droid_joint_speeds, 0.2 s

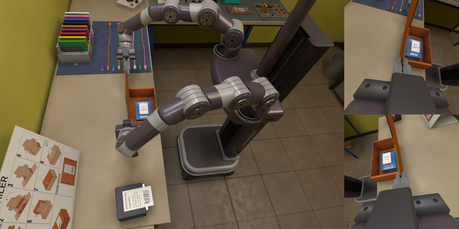R joints 16 62 21 45 -129 -77 51, 581 -162 905, 1 79 -62, 100 -2 -1, 2. L joints 15 68 3 62 -126 -74 49, 579 148 906, 1 -80 -61, -100 -4 2, 6. Torso joints 703. Base. Camera 523 641 1709, -15 -54 -83, -99 13 10

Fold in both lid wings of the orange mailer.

[0.07, -1.12, 0.86, 1.10, 0.82, 1.05, -0.34, 1.00, 0.04, -0.90, 0.56, 1.21, 0.93, 1.01, -0.53, 1.00, -0.001, 0.000, 0.000, 0.00]
